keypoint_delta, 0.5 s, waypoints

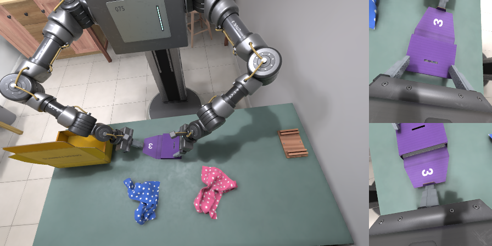R -306 792 302, 56 83 -2, -3 0 -100, 0. L -126 776 296, -58 82 1, 3 0 100, 100. Camera 813, -10 88 46, 99 11 0

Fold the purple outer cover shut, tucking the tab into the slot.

R493499499547459498547459498 L498507500500499497500501506
